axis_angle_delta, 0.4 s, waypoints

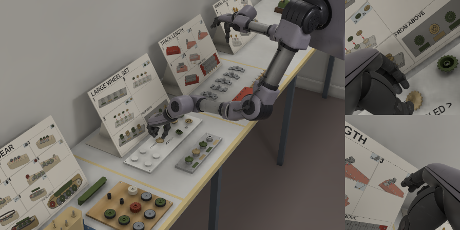R 760 -149 239, 34 -5 -94, 94 -6 34, 96, tips 15 -12 123, 26 105 124, 5 106 125, -16 106 122, -40 102 103. L 480 473 43, 4 1 -100, -94 -33 -4, 22, tips 15 -28 124, 22 -65 125, 5 -65 125, -11 -39 66, -27 -38 59. Base. Camera -899 1566 1274, 64 -54 -54, -64 -77 1

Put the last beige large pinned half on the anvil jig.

right position: 0.0 0.0 0.0
left position: -0.1 0.1 -0.9; rotation: 0.97 0.22 -0.11 0.1; gripper: 1.5; thumb: 0.0 -0.5 -0.1; index: 0.0 0.3 -0.1; middle: 0.0 0.3 0.0; ring: 0.0 -0.1 -0.1; little: 0.0 0.0 0.0
base: 0.0 0.0 0.0
